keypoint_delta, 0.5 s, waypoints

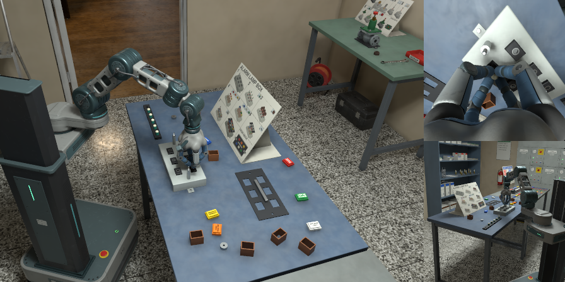R -44 969 1148, 1 100 0, -31 0 95, 9, tips 0 -13 157, 14 0 156, 0 15 157, -15 0 156. Base. Camera 1045, 2 60 80, 100 -3 0

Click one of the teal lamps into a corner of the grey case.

R503501498496501510502501492t500513493i483500490m501479487r519500489 B500500500
